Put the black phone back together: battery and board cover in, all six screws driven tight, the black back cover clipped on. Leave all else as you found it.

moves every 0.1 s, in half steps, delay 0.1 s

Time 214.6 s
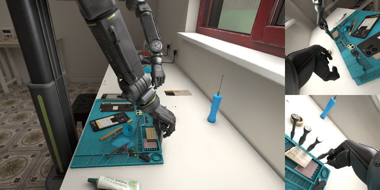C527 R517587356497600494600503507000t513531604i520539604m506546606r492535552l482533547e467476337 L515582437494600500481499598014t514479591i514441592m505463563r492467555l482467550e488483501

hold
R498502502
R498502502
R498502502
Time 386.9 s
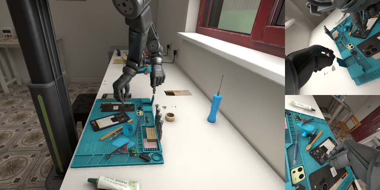C527 R479587412505600499423503437003t512531604i520547606m505548605r492534552l482534547e491487383 L515582437494600500481499598000t528435579i524411604m505467554r492468549l482469546e485488505

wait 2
R498500502
hold
R498502502500502500500
R498502500500504500500e501498504
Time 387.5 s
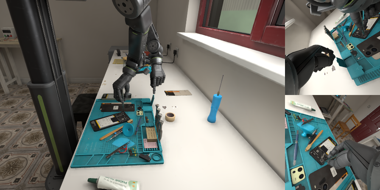C527 R479587412505600499423503437003t512532604i520547606m505548605r492534552l482534547e491487383 L515582437494600500481499598000t528435579i524411604m505467554r492468549l482469546e485488505

R498502500500510500500
R498502500500518500500
R498502500500528500500
R498500500500536500500
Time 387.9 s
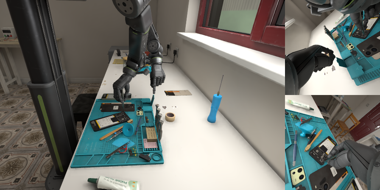C527 R479587412505600498419503442003t512532604i520546606m505547605r492534552l482534547e491487382 L515582437494600500481499598000t528435579i524411604m505467554r492468549l482469546e485488505

R498500500500544500500
R498500500500548500500
R498500500500552500500
R498500500500552500500
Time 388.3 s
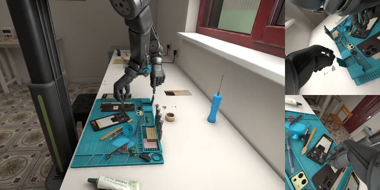C527 R478587412504600497407503462003t512532604i520546606m505547605r492534552l482534547e489487377 L515582437494600500481499598000t528435579i524411604m505467554r492468549l482469546e485488505

R498500500500554500500e489502468
R498500500500554500500
R498500500500554500500
R498500500500552500500
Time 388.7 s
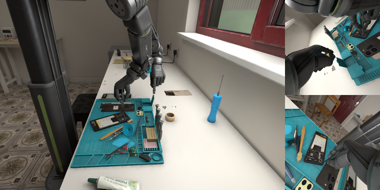C527 R479587412503600496400503491003t512532604i520546606m505547605r492534552l482534547e487488372 L515582437495600500481499598000t528435579i524411604m505467554r492468549l482469546e485488505

R498500500500552498500
R498500500500552500500
R498502498500552500500e483500465
R500500498502552500500
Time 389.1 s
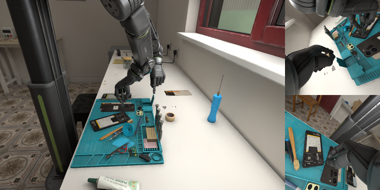C527 R478587412502600495402503520003t512532604i520546606m505547605r492534552l482534547e484488366 L515582437494600500481499598000t528435579i524411604m505467554r492468549l482469546e485488505

R498500500502552500500
R498500500500554500500
R498500500500554500500
R498500500500554500500e481498469
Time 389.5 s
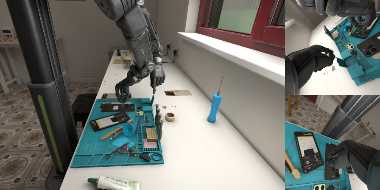C527 R479587411500600495412503548003t512532604i520546606m505547605r492534552l482534547e481488360 L515582437494600500481499598000t528435579i524411604m505467554r492468549l482469546e486488505

R498500500500552498500
R498500500500552498500
R498500502500552500500
R498500502500552500500
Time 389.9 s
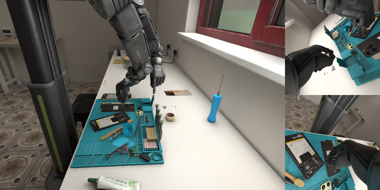C527 R479587411499600495430503571003t512532604i520546606m505547605r492534552l482534547e478487354 L515582437494600500481499598000t528435579i524411604m505467554r492468549l482469546e485488505

R498500502500552500500
R496500499500552500500
R496500499500552500500e482494475
R498500500500552498500
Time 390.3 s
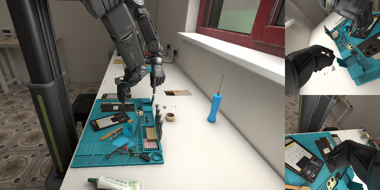C527 R478587411497600495453503588003t512532604i520546606m505547605r492534552l482534547e474486350 L515582437494600500481499598000t528435579i524411604m505467554r492468549l482469546e485488505

R498500502500546498500
R498500502500538498500
R498500502502528500500
R498500502500520500500
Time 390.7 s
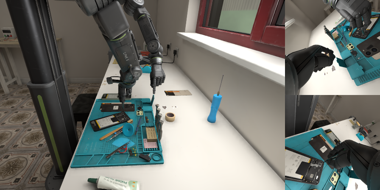C527 R478587411497600496476503597003t512532604i520546606m505548605r492534552l482534547e472485347 L515582437494600500481499598000t528435579i524411604m505467554r492468549l482469546e486488505

R496500501500512500500
hold
hold
hold
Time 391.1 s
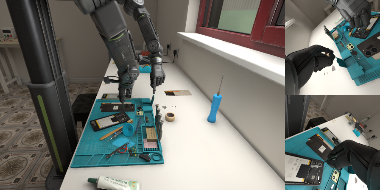C527 R478587411496600496483503599003t512532604i520546606m505547605r492534552l482534547e472485347 L515582437494600500481499598000t528435579i524411604m505467554r492468549l482469546e486488505

hold
hold
hold
R499500504
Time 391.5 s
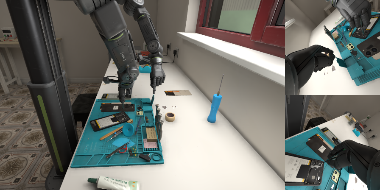C527 R478587411496600496484503599003t512532604i520546606m505547605r492534552l482534547e472485347 L515582437494600500481499598000t528435579i524411604m505467554r492468549l482469546e486488505

hold
R499496504
R500494502
R500490502
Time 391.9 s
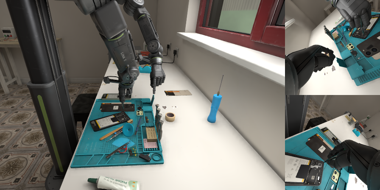C527 R478587411496600496484503599003t512532604i520547606m505548605r492534552l482534547e472485347 L515582437494600500481499598000t528435579i524411604m505467554r492468549l482469546e486488505

R498488502500496500500
R496490501500482500500
R491494503500462500500e510502512
R491498503500442500500e518506525
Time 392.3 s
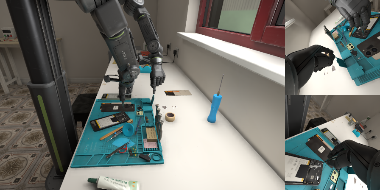C527 R478586411496600496479503598003t512532604i520547606m505548605r492534552l482534547e472484347 L515582437494600500481499598000t528435579i524411604m505467554r492468549l482469546e486488505

R495498503500424500500
R497498504500406500500
R499498504500390500500
R499498504500378500500e554508579
